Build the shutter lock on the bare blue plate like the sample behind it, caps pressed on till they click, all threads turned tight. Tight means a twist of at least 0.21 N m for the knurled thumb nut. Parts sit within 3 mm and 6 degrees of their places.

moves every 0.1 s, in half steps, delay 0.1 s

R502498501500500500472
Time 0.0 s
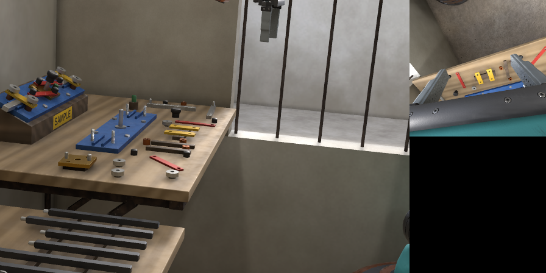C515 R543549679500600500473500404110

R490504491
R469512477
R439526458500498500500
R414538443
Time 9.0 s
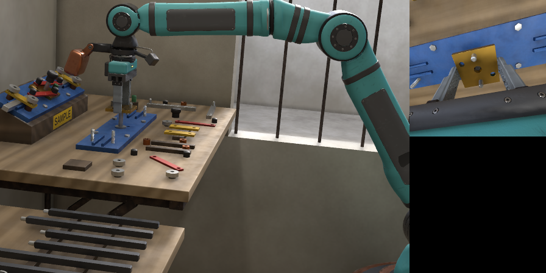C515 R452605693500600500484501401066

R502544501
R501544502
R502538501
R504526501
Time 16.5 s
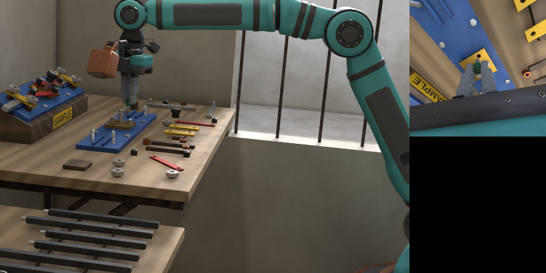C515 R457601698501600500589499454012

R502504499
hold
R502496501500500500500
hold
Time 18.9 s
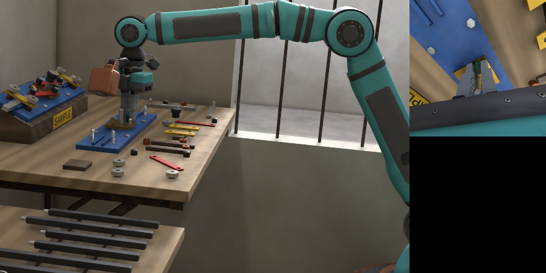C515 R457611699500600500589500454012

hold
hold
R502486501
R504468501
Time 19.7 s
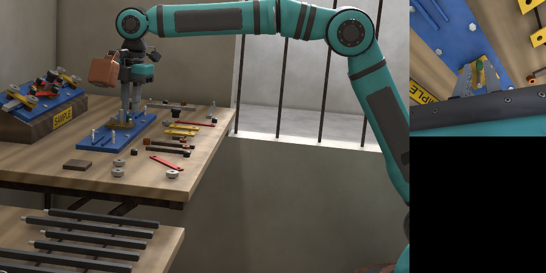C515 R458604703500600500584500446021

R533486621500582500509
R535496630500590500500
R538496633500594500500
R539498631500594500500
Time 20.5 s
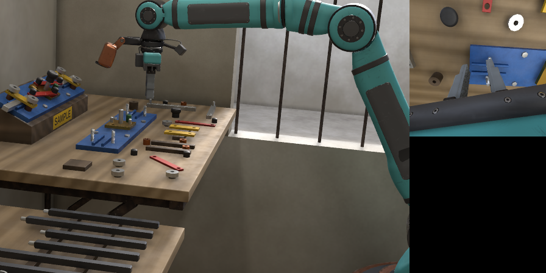C515 R469602744500600499502499400030

R536498632502528501500
R537498630
R536504626
R534514619
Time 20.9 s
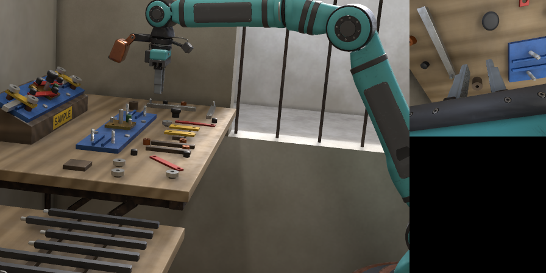C515 R474602765500600500489500401030

R527528597
R519540565
R510538532
R506526510
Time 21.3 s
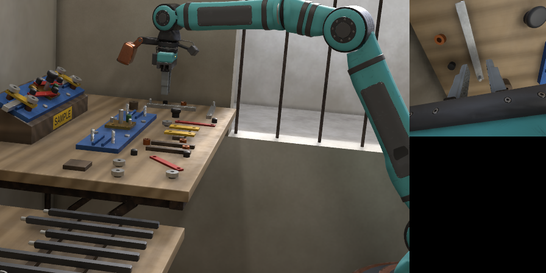C515 R478608778500600500490500401030

hold
R501500498500500500500
R501496498
hold
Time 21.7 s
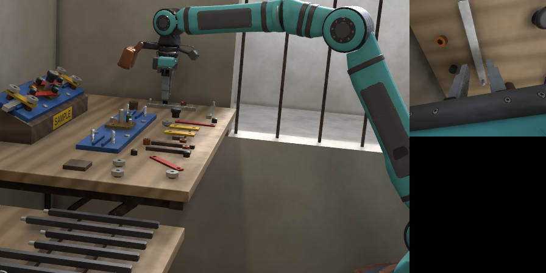C515 R478610778500600500490500401030

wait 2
R501498496
R502496494
hold
R501496496
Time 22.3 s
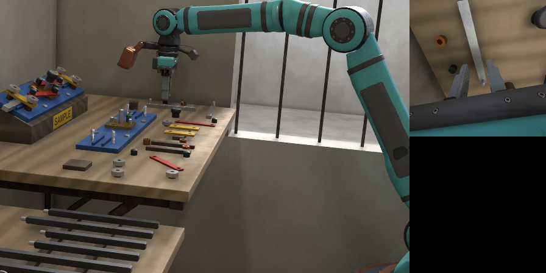C515 R478610778500600500490500401030

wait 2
R501508498
R501518498
R501526498
R500528500
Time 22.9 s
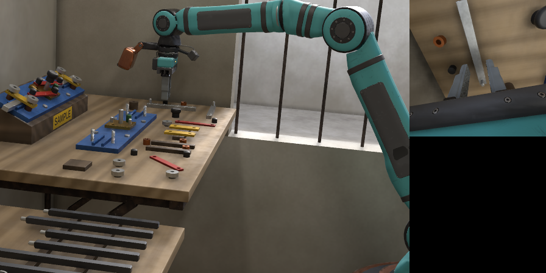C515 R477611778500600500490500401030

R501522498
R501518498
R501510498
R501504498500500500470
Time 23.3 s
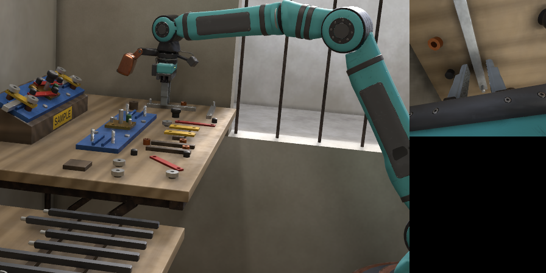C515 R477615778500600500490500401030

hold
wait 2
R502494499
R502478499
R501458496500498500500
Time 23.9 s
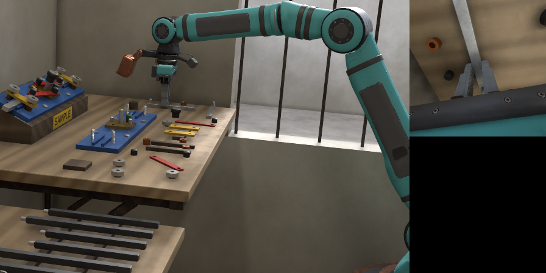C515 R477616778500600500490500401015

R497432482500484500500
R489420464502466501500
R476428435502440501500
R468444412500420500500
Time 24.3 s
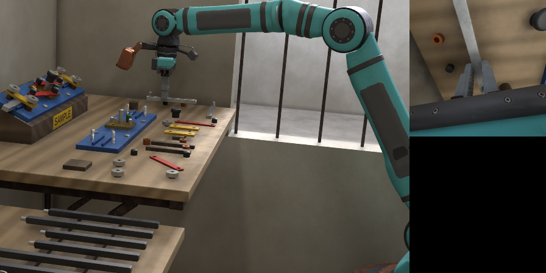C515 R476607775500600500500500400015

R460468396500408500500
R458482389500402500500
R457492386500402500500
R457494384500402500500
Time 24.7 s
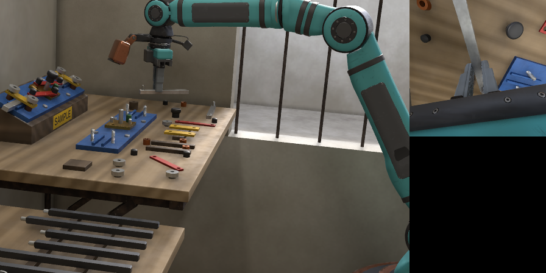C515 R470602759500600501548501412015

R457496384498402499500
R457498384498402499500
R458502389498406499500
R462512396500414500500
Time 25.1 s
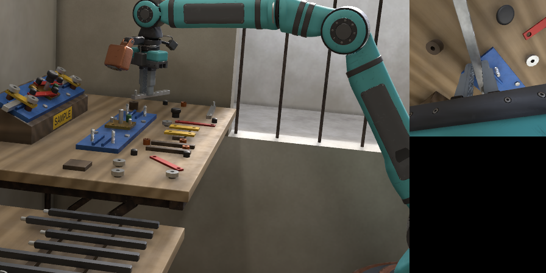C515 R463602741500600500587500450015

R472526422500436500500
R483538450500462500500
R492532477500484500500
R498518491
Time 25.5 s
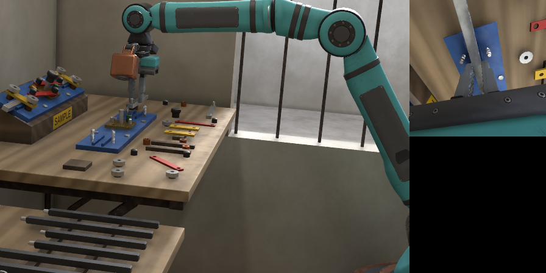C515 R458606729500600500598500483015

hold
hold
hold
hold
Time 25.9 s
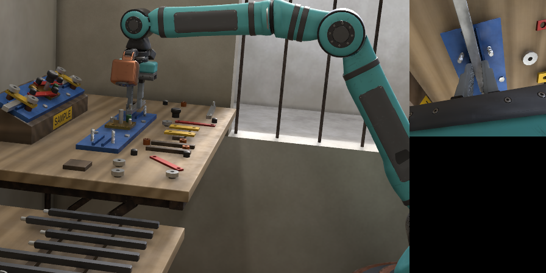C515 R458608728500600500599500484015

hold
hold
R501496502
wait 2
R504500501500498500500
R504506501
R504512501
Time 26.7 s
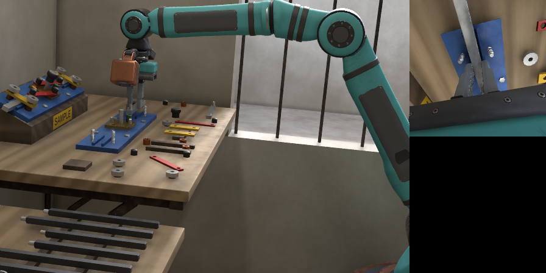C515 R458609729500600500599500484015

R502516501
R502518501
R502516501
R502512501
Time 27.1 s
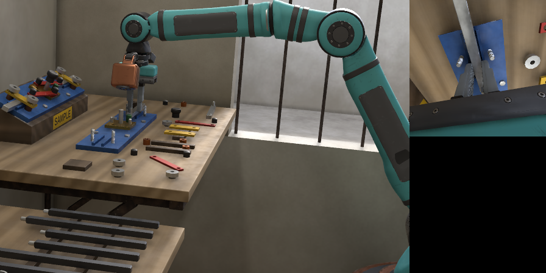C515 R458612729500600500599500484015

hold
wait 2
R501498498
R501498496
hold
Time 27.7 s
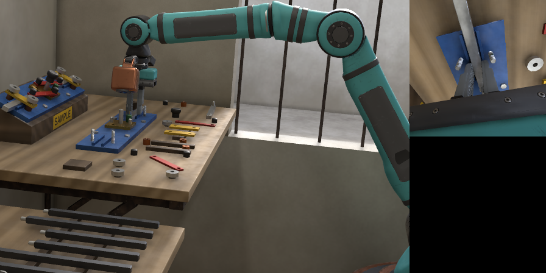C515 R458613729500600500599500484015

R501498496500500500510
R502498499500500500507
hold
hold
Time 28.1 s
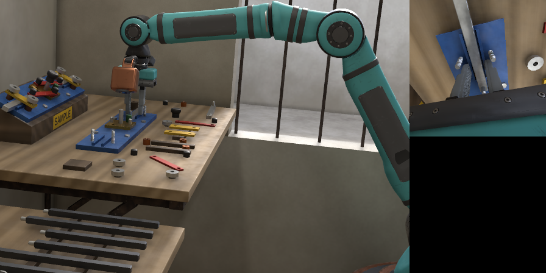C515 R458613728500600500599500485023

R502494499
R502470499
R506442502
R526430518
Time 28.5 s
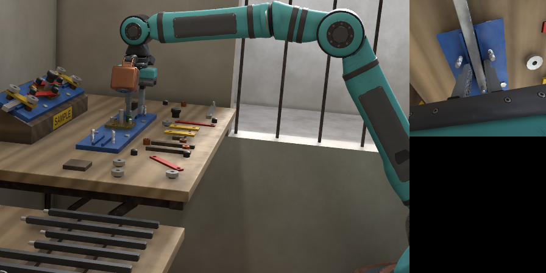C515 R458610728500600500599500485022

R550438539
R577460559500498500500
R594478574500498500508
R604490581
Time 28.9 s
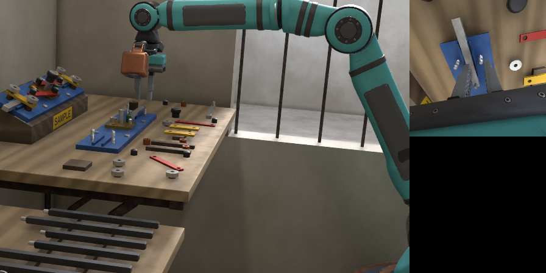C515 R468602736500600500599500485030

R608496582500498500500
R610498582
R610498582500496500500
R608496582
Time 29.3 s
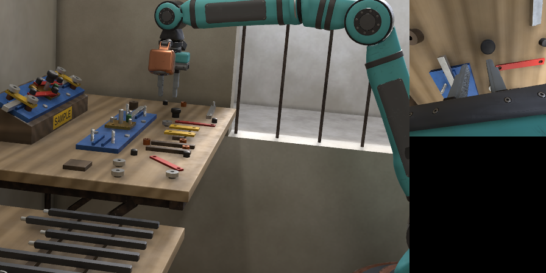C515 R485602749500600500599500486030

R609498580
R609498580502498499500
R607500579
R602508576502498499500
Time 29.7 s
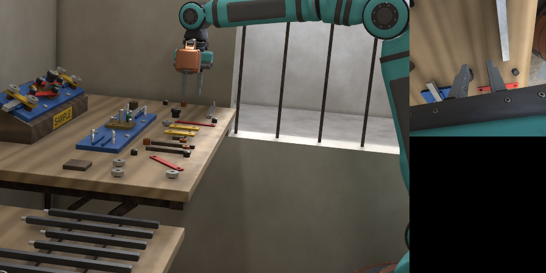C515 R501602762500600500599500488030

R592520567500498500500
R567534550
R541542530
R518534511
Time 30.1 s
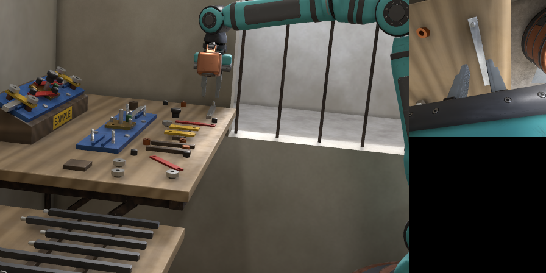C515 R514607771499600499599500489030

hold
R502504499
hold
hold
hold
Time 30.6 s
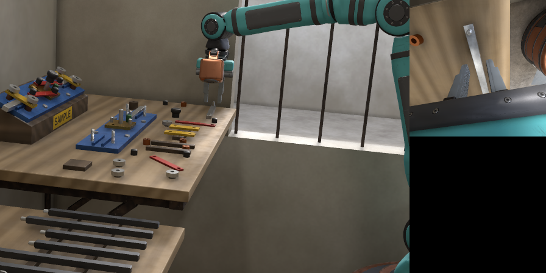C515 R514610772500600500599500489030

hold
R501498496
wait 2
R499506496
R500518494
R500526494
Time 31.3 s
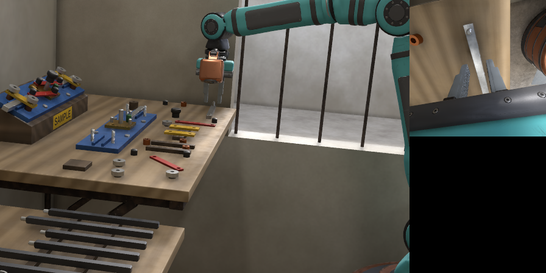C515 R514611771500600500599500489030

R501528496
R502522499
R502518499
hold
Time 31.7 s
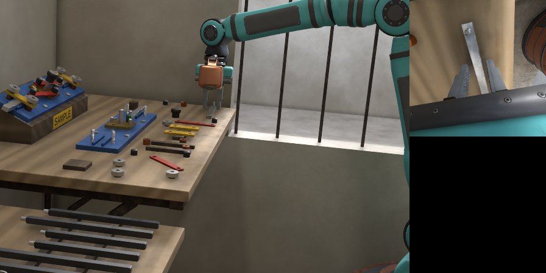C515 R514615771500600500599500489030

R501504498
hold
R501498498500500500469
hold
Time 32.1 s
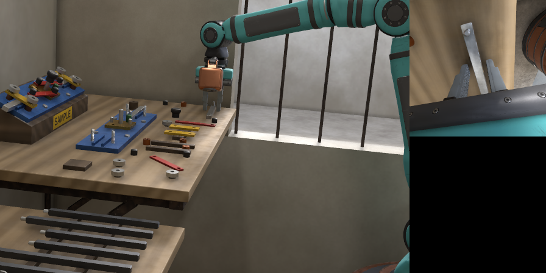C515 R514616771500600500599500489016

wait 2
R502492499
R502468499
R501438496
R496402491
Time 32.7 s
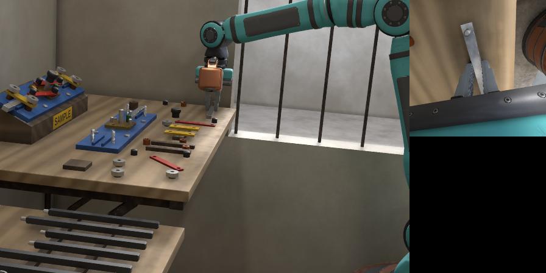C515 R514614771500600500599500489015

R491384479
R475384456
R460396429
R444426402
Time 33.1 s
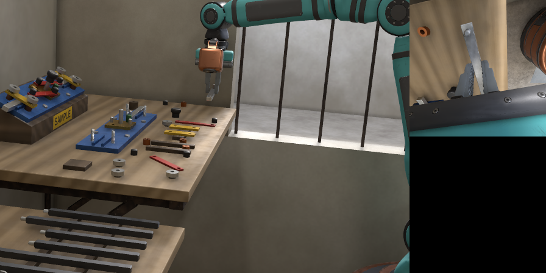C515 R512598768500600500599500489015

R434456384500502500500
R429480375
R425490372
R426496370
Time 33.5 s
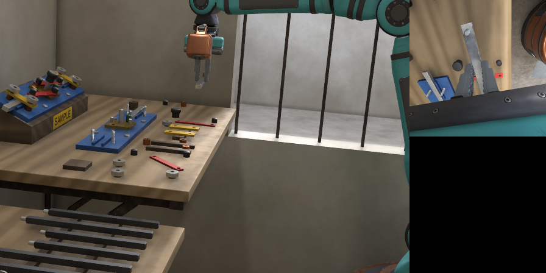C515 R501590750500600500599500488015

R426498370
R426498370499502502500
R428498370
R427496372
